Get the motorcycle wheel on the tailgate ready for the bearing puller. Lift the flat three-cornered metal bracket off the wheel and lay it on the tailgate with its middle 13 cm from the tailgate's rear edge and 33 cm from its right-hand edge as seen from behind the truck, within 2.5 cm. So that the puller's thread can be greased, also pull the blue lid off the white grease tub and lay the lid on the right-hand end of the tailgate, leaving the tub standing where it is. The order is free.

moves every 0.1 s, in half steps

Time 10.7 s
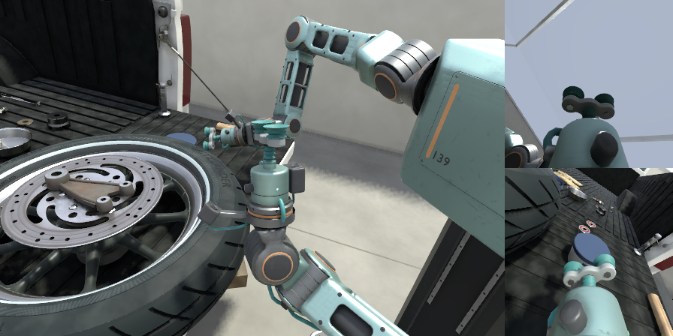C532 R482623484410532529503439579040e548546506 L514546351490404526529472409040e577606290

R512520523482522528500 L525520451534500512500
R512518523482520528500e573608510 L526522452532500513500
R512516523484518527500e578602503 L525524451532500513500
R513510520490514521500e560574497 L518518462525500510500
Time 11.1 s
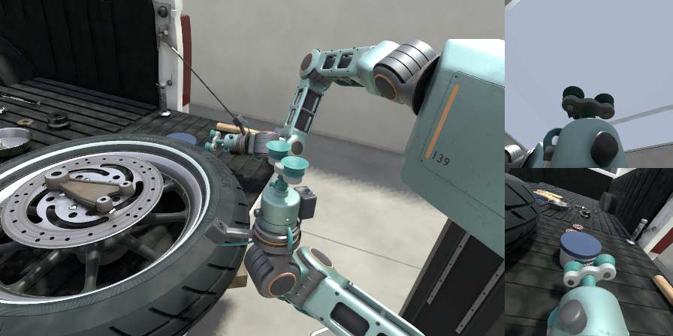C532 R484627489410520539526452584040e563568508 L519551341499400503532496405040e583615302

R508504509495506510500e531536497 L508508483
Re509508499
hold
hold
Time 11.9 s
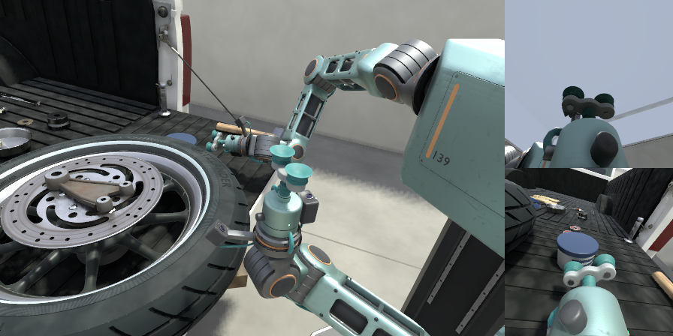C532 R485627489410518540528454584040e567573508 L519551340500400500531500405040e585616306

hold
R498500501501498502500
R491510513500490504500e504494502 L501500502
R483522522503480508500e508492505
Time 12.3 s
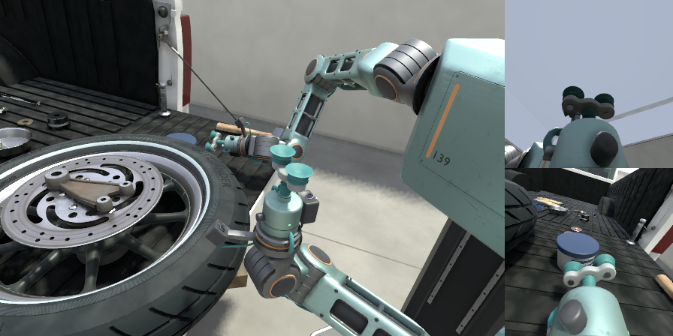C532 R483628491408515535525454585040e567572508 L520551340500400500531500405040e585616306

R481528526504472510500e505494504
R480526525502470511500
R475522523501472509500
R471518518502478506460
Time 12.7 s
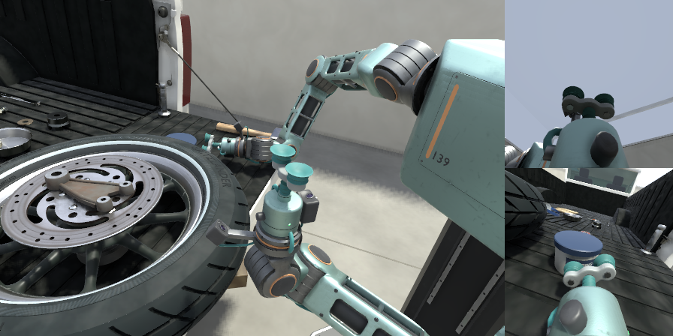C532 R478634496402508516510454588040e568572508 L520551340500400500531500405040e585616306

R470512512502486503500
R471506507
R473502506
R476500503
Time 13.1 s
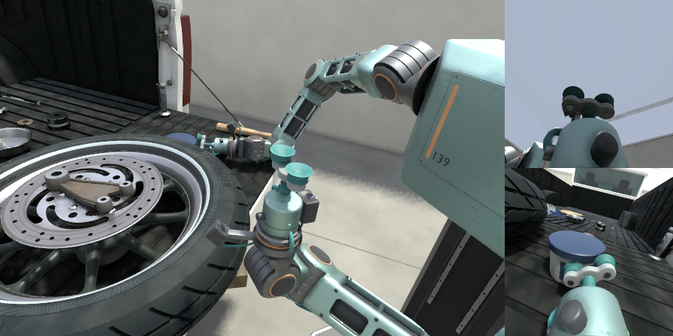C532 R472635498401507512507453588000e567575507 L520551340500400500531500405040e585616306

R485498502
hold
R502494499
R505484497
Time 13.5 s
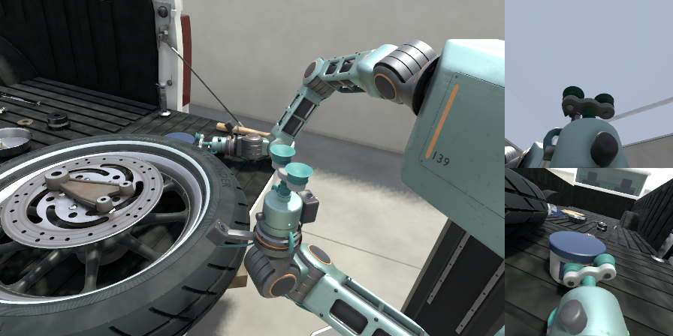C532 R471635498401508510505453588000e567574507 L519551340500400501531500405040e585616306

R506466498
R504452500
R502464499
hold
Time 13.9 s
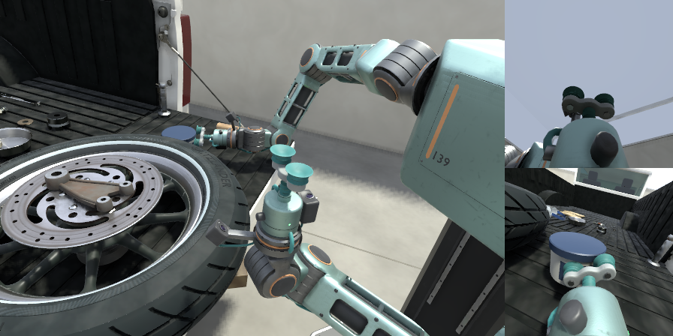C532 R472628498401509510505453588000e562565509 L520551340500400500531500405040e585616306

hold
R501498502500506504500
hold
R502496499500506504500
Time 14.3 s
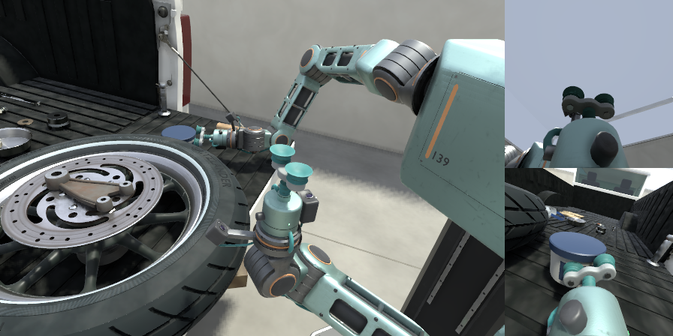C532 R472628498401508511505453588000e563565509 L519551340500400501531500405040e585616306

R502496499500506504500 L501500497
R500496500500506504500
R500496500500506504500
hold
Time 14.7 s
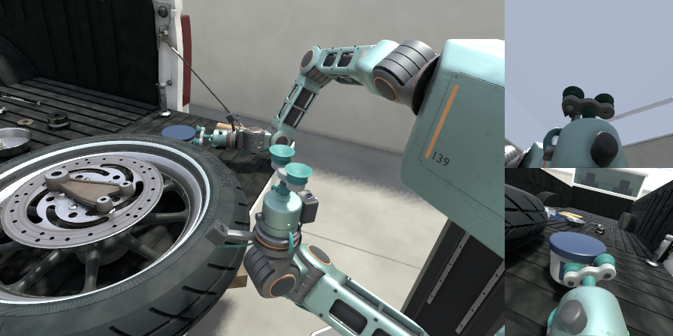C532 R472628498401507512507453588000e563566509 L519551340500400501531499405040e585616306

R502492499
R501468497
R498440497500504504500
R492418488500500504500
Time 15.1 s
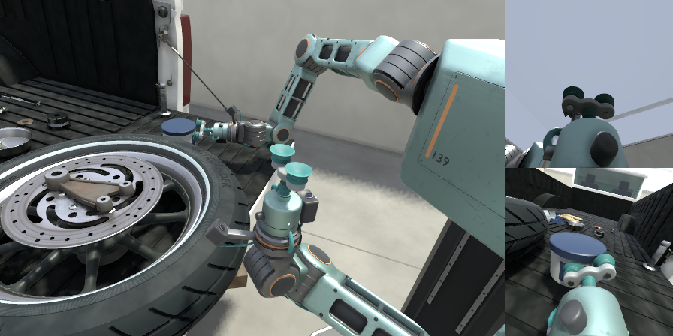C532 R472620498401507511506454588000e558558509 L519551340500400501531499405040e585616306

R488406477500498504500e387378456
R481400467502496506500e414388455
R478396462502494506500e466404472
R479398459500490507500e491410482
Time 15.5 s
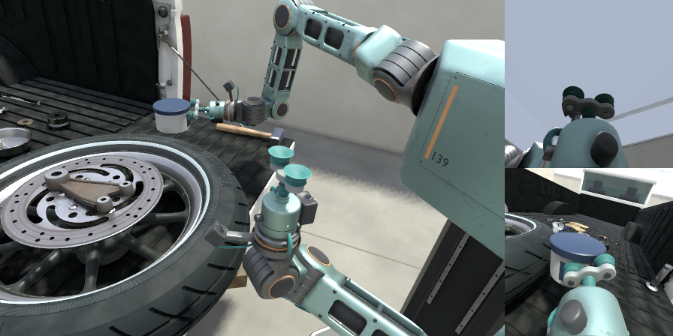C532 R468599490400507503499453588000e538533499 L519551340500400500531500405040e585616306

R477402453500488507500e507416488
R475410447502486506500e505422482
R473412439502484506500e494422468
R474418433502482506500e491428463
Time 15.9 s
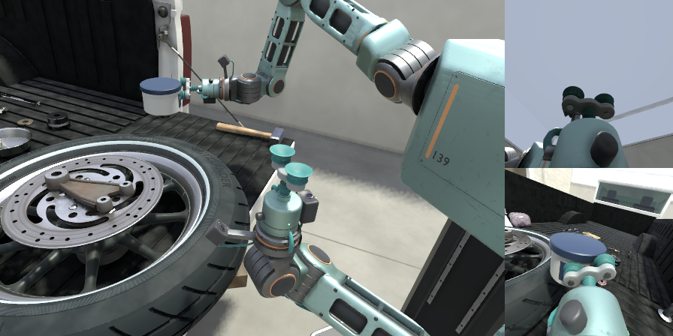C532 R462580478401506489487453587000e537514493 L519551340500400500531500405040e585616306

R475422428499480506500e495430463
R478426424499478506500e493438459
R478426421499478506500e496442457
R480432418500478504500e499450461
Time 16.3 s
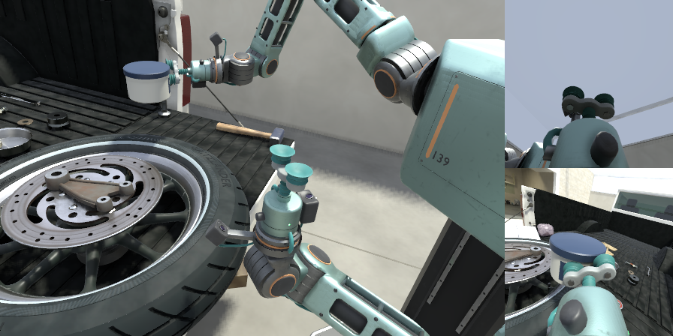C532 R457565462405505470471453583000e536500483 L519551340500400500531500405040e585616306

R484436413499476506500
R489440409499474506500
R494444409499474506500
R497446407498474504500
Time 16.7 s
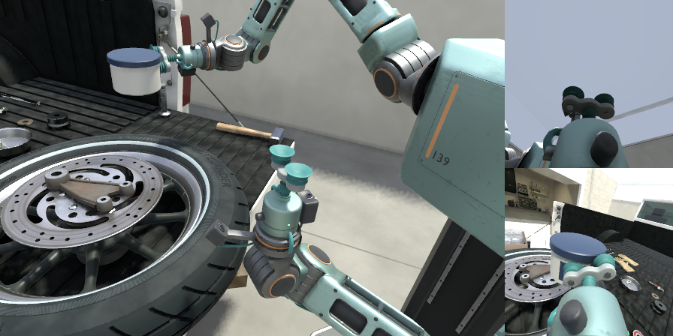C532 R455554445412504452456452576000e536490474 L519551340500400500531500405040e585616306

R502448404498474504500
R507452403498472504500
R511456403498472504500
R517460401498472504500e491482460
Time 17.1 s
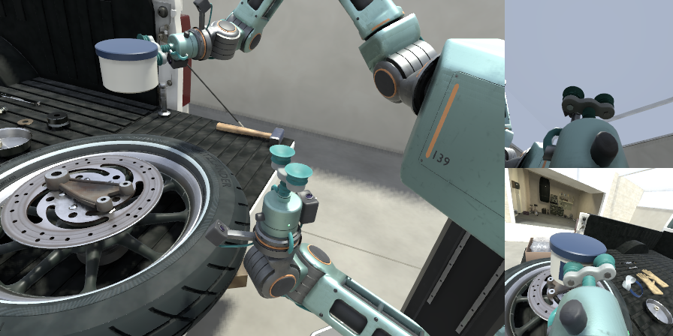C532 R457543421428504431438452562000e535484466 L519551340500400500531500405040e585616306

R522462401498470504500e490484459
R528466403498470504500
R535468402497470502500e496496486
R540472403497470502500e499500498
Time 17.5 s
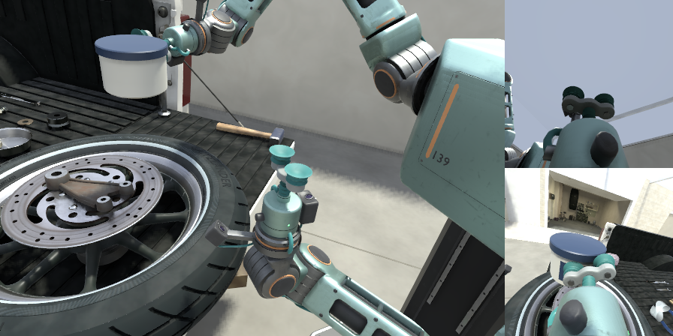C532 R463537400448503415424452545000e534481459 L519551340500400500531500405040e585616306

R545472407497470502500
R552476410497468502500
R556480409497468502500e487506487
R563482412495468503500e486512497
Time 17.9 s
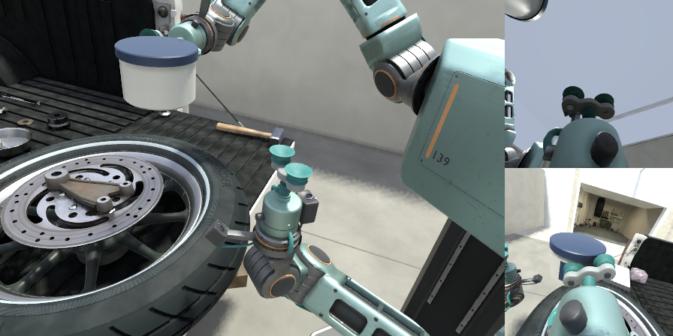C532 R473533383469504405416452526000e533480455 L519551340500400500531500405040e585616306

R567482419494468502500
R572486423496466500500
R576488425496466500500e483514492
R579490430496468500500e482516495
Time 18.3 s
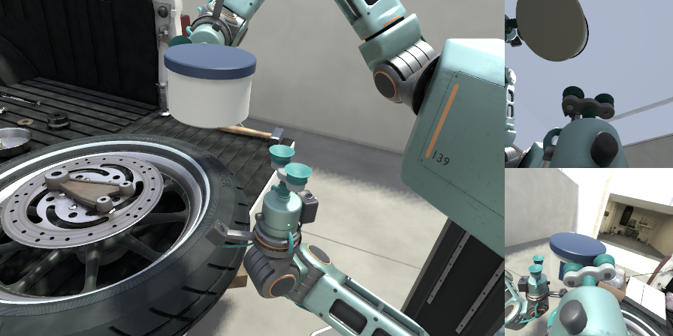C532 R490530364499502400412452499000e530481452 L519551340500400500531500405040e585616306

R580490439496470500500e483510477
R578492448496470500500
R574494453497472499500e483512480
R563494462497478499500e482518495
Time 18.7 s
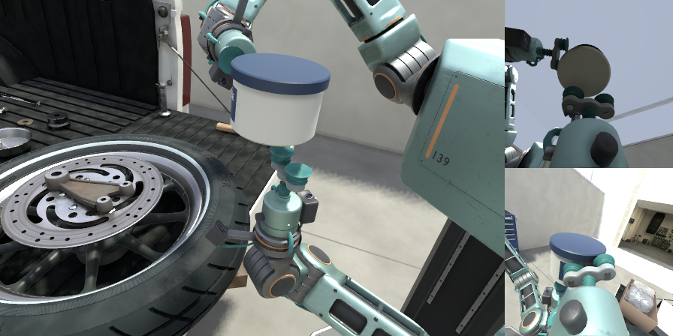C532 R506529352524502403415452478000e528482446 L519551340500400500531500405040e585616306

R550496475497484499500e485516495
R529496489496492500500
R510496496
hold
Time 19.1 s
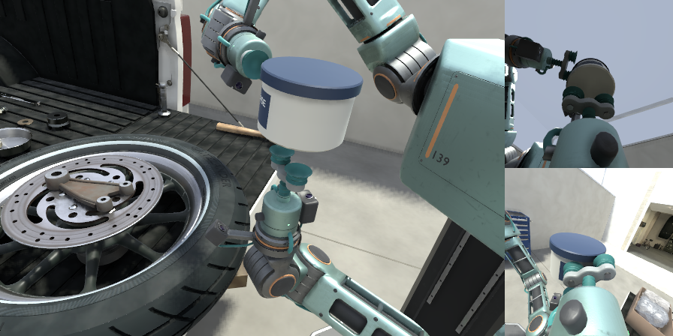C532 R511529350531502405417452472000e526483445 L519551340500400501531500405040e585616306

R502498499495506496500
R502498499
hold
R500498500496504498500
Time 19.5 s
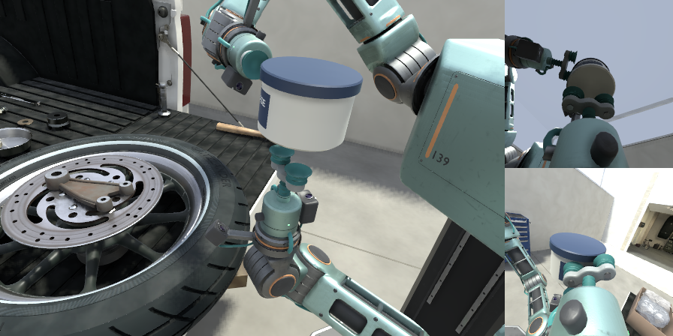C532 R511529350531501405416452472000e526483446 L519551340500400501531499405040e585616306

R502498499
L506486498
L513464499
L513456499500500500460e491492475
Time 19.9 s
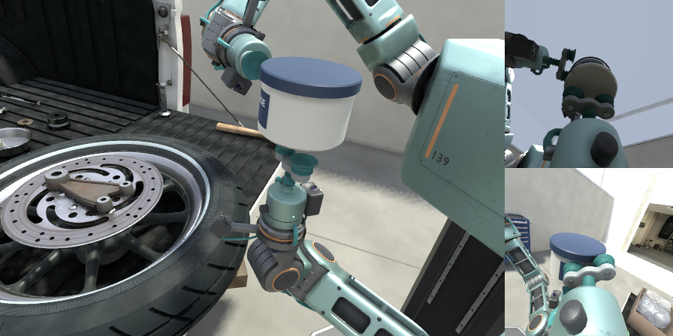C532 R511529350531501405416453472000e526483446 L520548340500400500531500405040e584615303

L508462497
R502498499496504498500 L503472498
L502478499
L500484500
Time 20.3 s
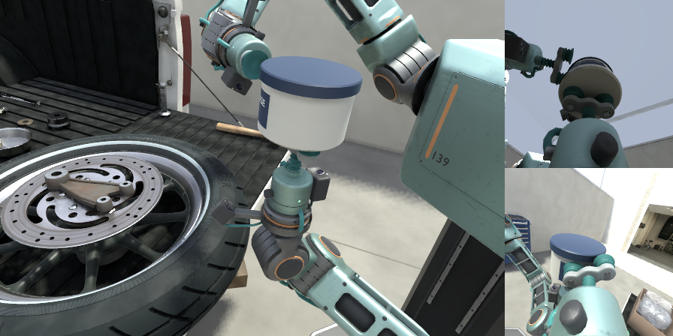C532 R511529350531500405416453472000e525484446 L521541340500400501531499405000e582614300

hold
R503500498 L503498498
L503510498
L502514499
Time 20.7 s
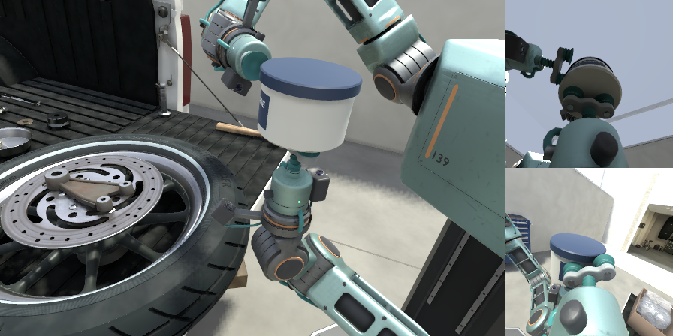C532 R511529350531500405416453472000e525484446 L521542340500400500531500405000e582614301

hold
hold
L503506498
hold
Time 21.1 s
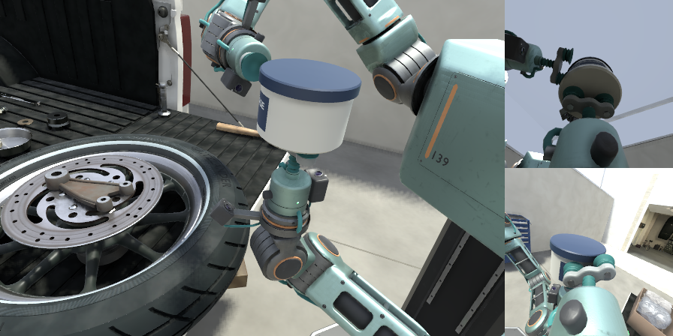C532 R511530350531500405416453472000e525484446 L521542340500400499531501405000e582614302

R502496499500500500530 L503502498
R502496499 L502494499
L502492499
R502500496
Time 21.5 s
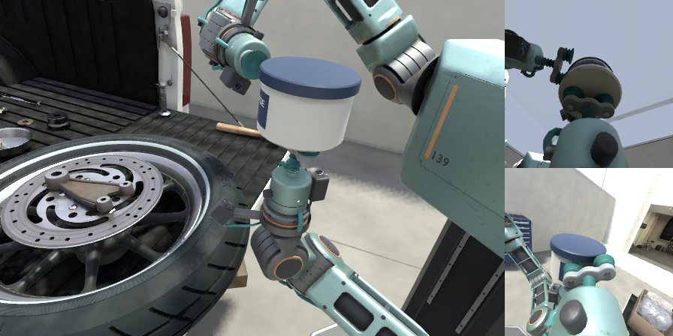C532 R511529350532500405417453471040e525484446 L521542340500400500531500405000e582614301

R504496495
R503488498
R500482500
R500480500
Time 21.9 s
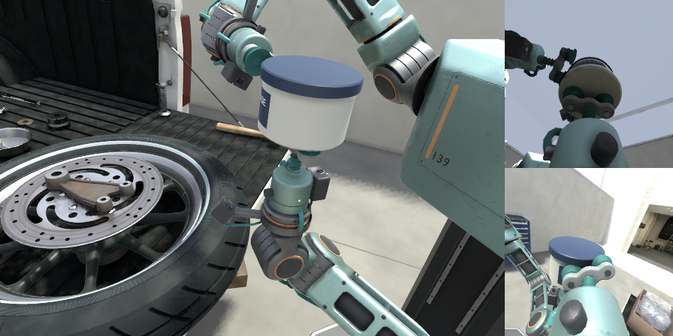C532 R511527350532500405416453472040e526483446 L521541340500400500531500405000e582613301

R502484499
hold
hold
hold
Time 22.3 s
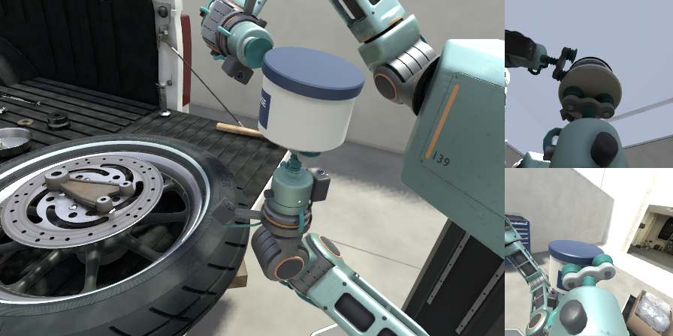C532 R511525349531500405416453472040e527482446 L521541340500400500531500405000e582614301

hold
R503508501
R503518501
R501520502
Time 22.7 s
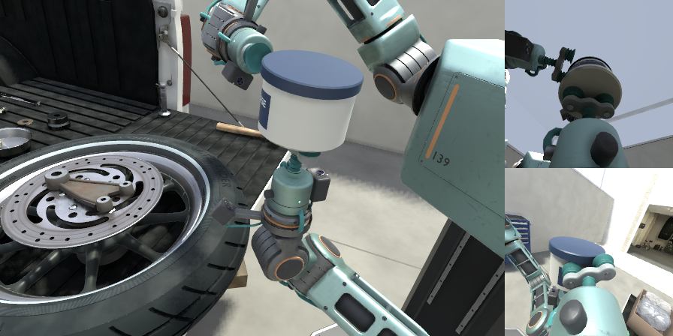C532 R511527350531500405416453472040e526483446 L521542340500400500531500405000e582614301

R500514500500500500460
R502508499
R502502496
hold
